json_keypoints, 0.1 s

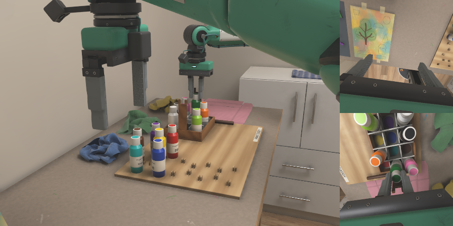R 607 -283 947, 0 -1 -100, 100 0 0, 23. L 510 407 1100, 0 0 -100, 0 -100 0, 110. Base. Camera 264 827 1242, 35 -89 -30, -93 -37 -1
{"right": {"points": [607.9, -282.3, 1067.1, 586.1, -283.4, 947.2, 628.6, -283.4, 947.0]}, "left": {"points": [510.1, 407.3, 1219.7, 509.8, 342.2, 1099.8, 509.7, 472.2, 1099.6]}, "base": [0.0, 0.0, 0.000]}

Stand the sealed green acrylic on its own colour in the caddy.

{"right": {"points": [607.9, -281.8, 1052.3, 590.5, -282.9, 932.4, 624.2, -282.9, 932.2]}, "left": {"points": [509.7, 407.5, 1219.5, 509.6, 342.3, 1099.6, 509.5, 472.3, 1099.5]}, "base": [0.1, 0.2, 0.000]}
